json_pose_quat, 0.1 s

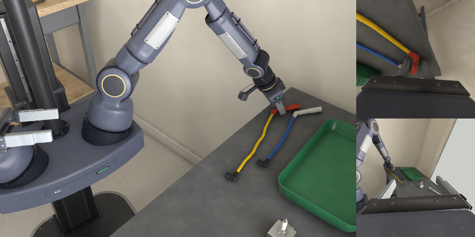R 328 -67 1194, 39 92 -7, 88 -35 33, 110. L 297 676 869, 17 47 -87, -94 35 0, 33. Camera 887 -152 1634, -63 43 -65, 57 82 -1
{"right": {"position": [0.328, -0.067, 1.194], "rotation": [0.274, -0.532, -0.502, -0.624], "gripper": 0.110}, "left": {"position": [0.297, 0.676, 0.869], "rotation": [0.212, -0.550, 0.794, 0.147], "gripper": 0.033}}

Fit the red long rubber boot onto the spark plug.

{"right": {"rotation": [0.274, -0.532, -0.502, -0.625]}, "left": {"position": [0.297, 0.676, 0.867], "rotation": [0.212, -0.550, 0.794, 0.148], "gripper": 0.000}}
